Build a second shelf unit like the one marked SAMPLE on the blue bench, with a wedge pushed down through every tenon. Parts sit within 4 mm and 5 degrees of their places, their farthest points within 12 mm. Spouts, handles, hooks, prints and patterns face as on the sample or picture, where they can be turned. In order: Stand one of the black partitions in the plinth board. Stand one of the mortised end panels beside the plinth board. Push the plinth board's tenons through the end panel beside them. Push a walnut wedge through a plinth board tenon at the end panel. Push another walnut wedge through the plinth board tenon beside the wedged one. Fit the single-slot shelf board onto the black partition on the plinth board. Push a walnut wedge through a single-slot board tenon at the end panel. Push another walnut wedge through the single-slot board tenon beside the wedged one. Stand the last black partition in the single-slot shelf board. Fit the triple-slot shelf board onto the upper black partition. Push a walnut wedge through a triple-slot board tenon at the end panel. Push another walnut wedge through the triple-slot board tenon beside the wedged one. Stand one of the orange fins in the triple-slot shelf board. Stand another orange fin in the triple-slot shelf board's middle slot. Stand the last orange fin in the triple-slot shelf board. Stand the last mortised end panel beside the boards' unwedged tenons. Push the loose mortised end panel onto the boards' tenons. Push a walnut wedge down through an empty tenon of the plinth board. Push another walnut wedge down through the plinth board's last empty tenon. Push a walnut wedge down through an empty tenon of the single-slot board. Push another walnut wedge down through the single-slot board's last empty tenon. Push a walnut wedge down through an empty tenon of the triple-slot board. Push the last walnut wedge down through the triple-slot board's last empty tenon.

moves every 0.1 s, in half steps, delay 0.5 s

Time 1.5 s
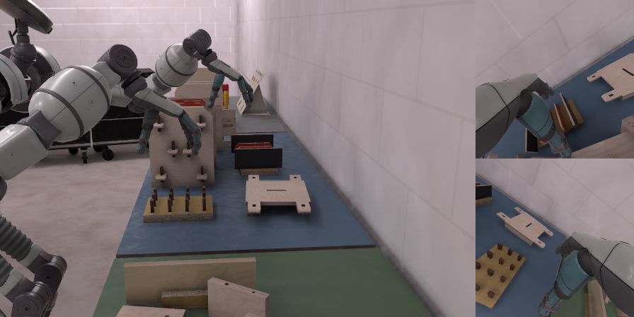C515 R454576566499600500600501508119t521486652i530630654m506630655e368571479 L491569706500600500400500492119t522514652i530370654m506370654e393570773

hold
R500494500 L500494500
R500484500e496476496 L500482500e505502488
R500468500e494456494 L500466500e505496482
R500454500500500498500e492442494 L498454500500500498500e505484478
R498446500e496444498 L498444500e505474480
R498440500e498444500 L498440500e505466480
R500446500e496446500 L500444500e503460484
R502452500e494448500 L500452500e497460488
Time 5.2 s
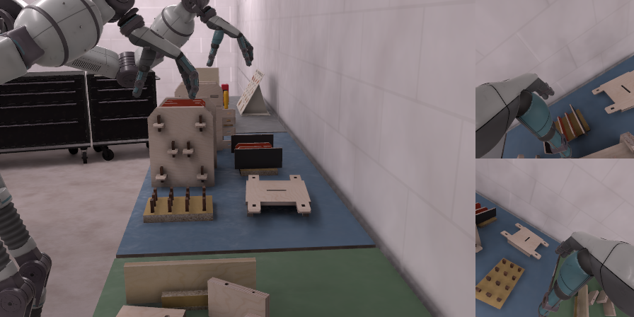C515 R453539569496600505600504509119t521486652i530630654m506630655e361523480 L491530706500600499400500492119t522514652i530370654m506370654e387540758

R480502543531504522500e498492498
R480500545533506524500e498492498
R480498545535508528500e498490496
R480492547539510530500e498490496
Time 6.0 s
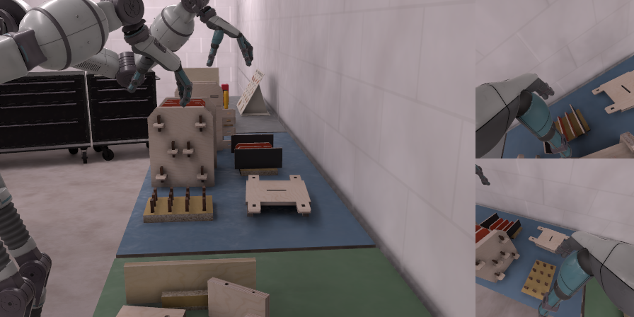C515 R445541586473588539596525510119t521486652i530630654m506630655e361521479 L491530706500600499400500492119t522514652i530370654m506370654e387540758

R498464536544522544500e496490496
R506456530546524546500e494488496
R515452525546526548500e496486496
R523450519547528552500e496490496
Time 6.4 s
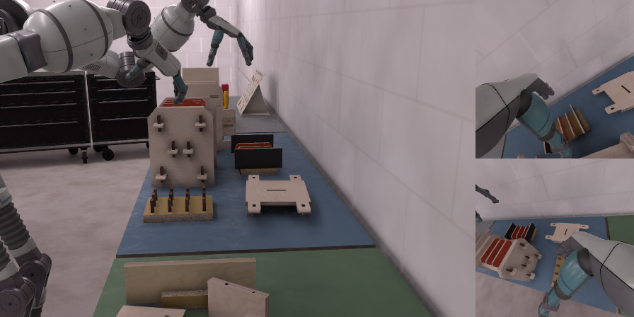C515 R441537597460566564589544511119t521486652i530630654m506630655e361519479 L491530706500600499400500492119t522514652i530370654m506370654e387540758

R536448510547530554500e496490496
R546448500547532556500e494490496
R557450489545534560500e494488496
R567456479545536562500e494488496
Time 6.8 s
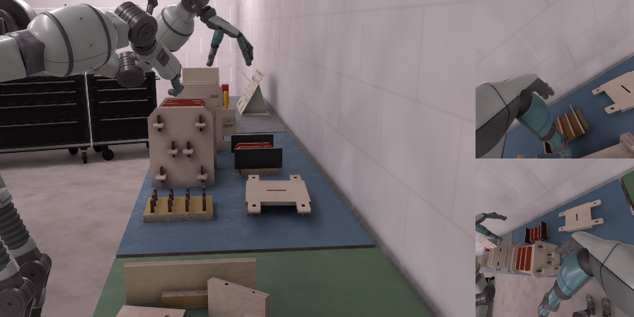C515 R441528605456528585574566516119t521486652i530630654m506630655e360517478 L491530706500600499400500492119t522514652i530370654m506370654e387540758

R576464468547538564500e494486496
R584472456547538566500e494488496
R593480447547540568500e494490496
R599488439547540568500e498490498
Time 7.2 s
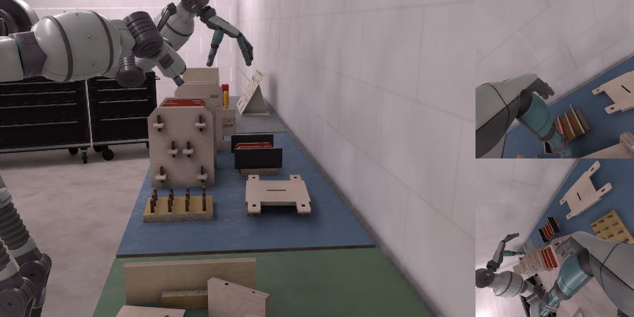C515 R450516607474484595549583527119t521486652i530630654m506630655e360515478 L491530706500600499400500492119t522514652i530370654m506370654e387540758

R606500431548542573500e502488500
R612512426552544577500e508486502
R614522424554546583500e512484505
R612534424556546587500e520480509
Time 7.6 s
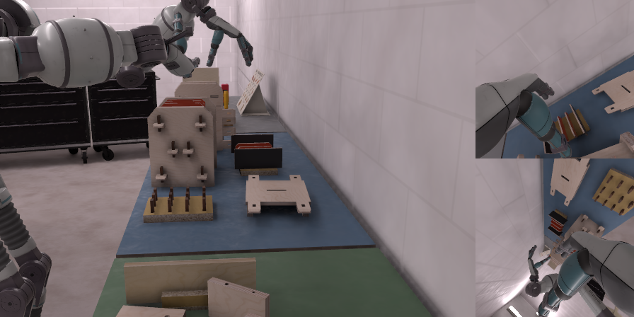C515 R467507600513451586519587546119t521486652i530630654m506630655e359512477 L491530706500600499400500492119t522514652i530370654m506370654e387540758

R608540423560548587500e525476511
R598550427562548585500e529472514
R581556434560548583500e531470516
R565550441558546577500
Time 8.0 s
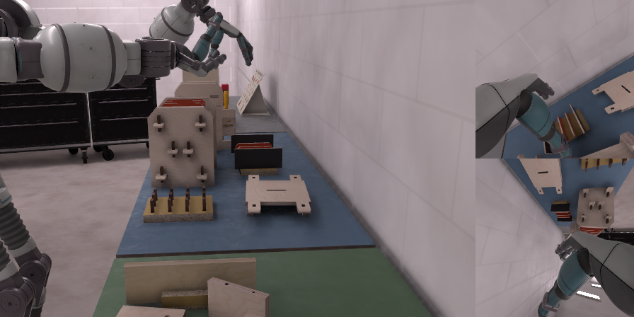C515 R491508584563445555495568573119t521486652i530630654m506630655e359510477 L491530706500600499400500492119t522514652i530370654m506370654e387540758

R551548447556546573500
R537552452557546569500
R526544455555546565500e527462517
R516544459551548561500e525460517
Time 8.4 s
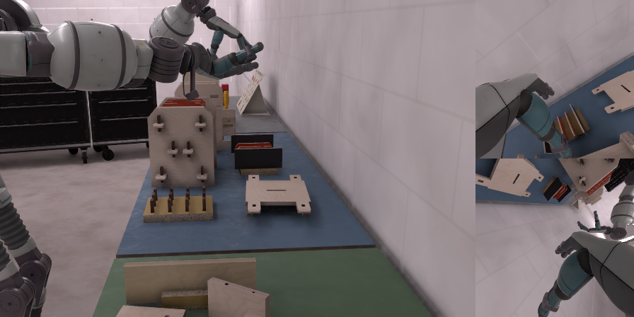C515 R514519566598481512494527596119t521486652i530630654m506630655e364506479 L491531706500600499400500492119t522514652i530370654m506370654e387541758

R508534460547548554500e523456517
R500532464545548550500e519460515
R494524468544548546500e517462515
R489522471542546544500e515462515
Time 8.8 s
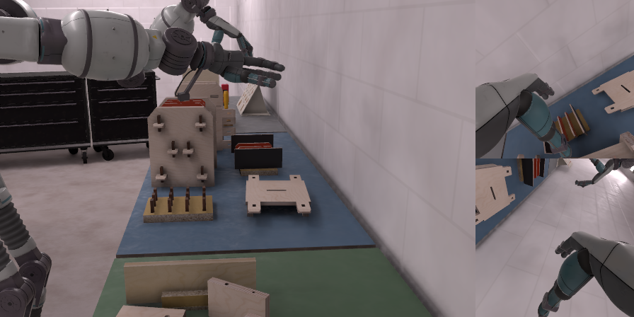C515 R523531554593532483521490597119t521486652i530630654m506630655e370499482 L491530706500600499400500492119t522514652i530370654m506370654e387540758

R485514473538546540500e513460515
R483512477534544536500e509464512
R481508479530542534500e509468512
R481502479527540529500e507470510
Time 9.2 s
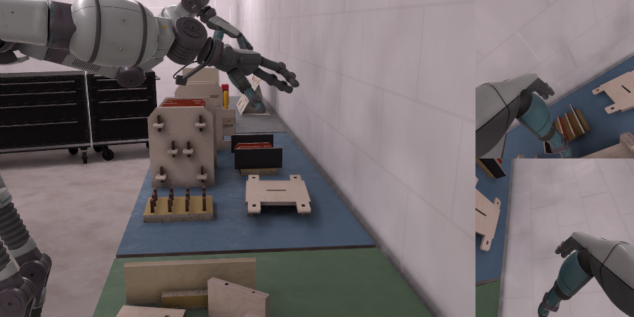C515 R523541545566571474558474577119t521486652i530630654m506630654e374491485 L491530706500600499400500492119t522514652i530370654m506370654e387540758

R481498483525536527500e505470510
R481502485521534525500e505474510
R485494485519530521500e504476508
R485494489515528517500e504476508
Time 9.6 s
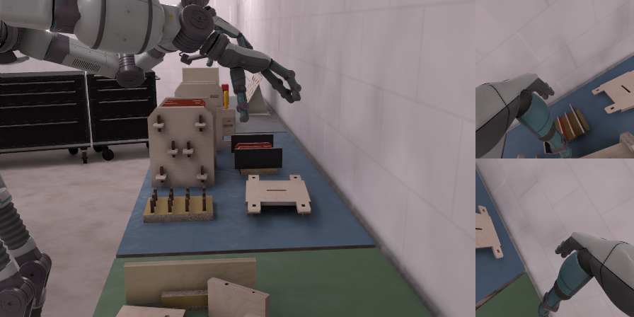C515 R519545540536591480585477547119t521486652i530630654m506630655e377484488 L491530706500600499400500492119t522514652i530370654m506370654e387540758

R485498489513524515500e504482506
R488492493511520513500e502482506
R490494493507516510500e504486506
R492498496506512508500e502490504
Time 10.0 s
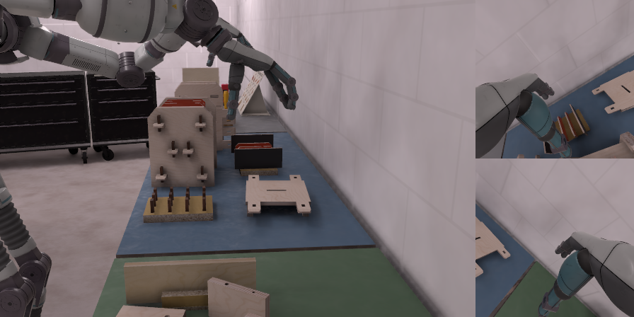C515 R514545537514598490597488521119t521486652i530630654m506630654e378478490 L491530706500600499400500492119t522514652i530370654m506370654e387540758

R494500498504508504500
R498496498502504502500
hold
hold
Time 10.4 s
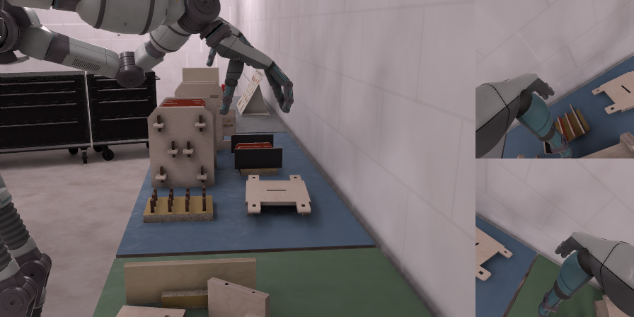C515 R511544536503600498600497504119t521486652i530630654m506630654e378474491 L491530706500600499400500492119t522514652i530370654m506370654e387540758

hold
B505504500
B516510500
B528519500
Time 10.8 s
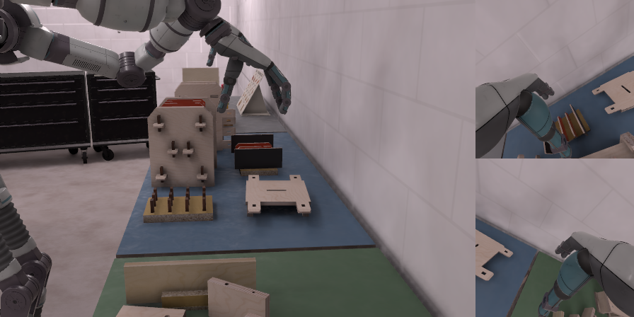C515 R510544535500600500600500499119t521486652i530630654m506630654e378473491 L491530706500600499400500492119t522514652i530370654m506370654e387540758

L512508509500500502500 B539526501
B547531501
B551534501
B550534500
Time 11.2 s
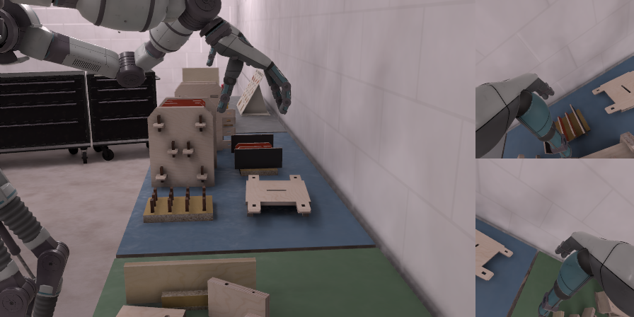C515 R510544536500600500600500499119t521486652i530630654m506630654e379473492 L492529706500600499400500492119t522514652i530370654m506370654e388541758

B546531500
B539526500
B529519501
B516511500
